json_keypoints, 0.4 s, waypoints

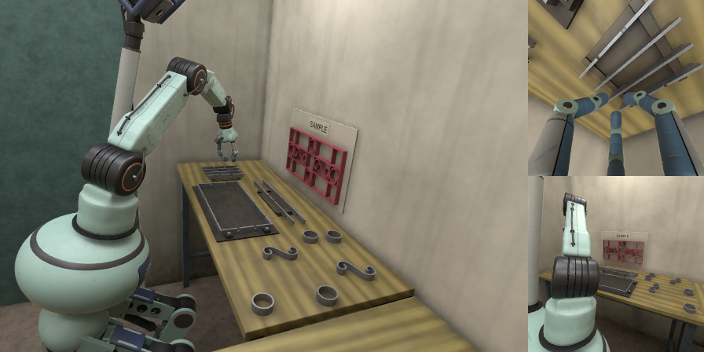R 318 554 82, 19 9 -98, -49 87 -1, 26, tips 0 -21 146, 18 11 147, -18 11 147. Base. Camera 209 -833 507, 18 92 -34, 98 -17 8
{"arm": {"points": [295.8, 543.7, 199.4, 329.3, 534.0, 82.3, 306.8, 574.4, 81.7], "thumb": [0.0, -21.1, 146.5], "index": [18.5, 10.6, 146.8], "middle": [-18.1, 10.5, 146.9]}, "base": [0.0, 0.0, 0.000]}

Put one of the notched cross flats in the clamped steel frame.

{"arm": {"points": [266.1, 598.2, 174.4, 272.3, 577.2, 54.2, 262.0, 622.2, 54.6], "thumb": [0.0, -21.2, 146.5], "index": [18.0, 10.7, 146.1], "middle": [-18.3, 10.8, 146.1]}, "base": [-0.3, 0.1, 0.000]}
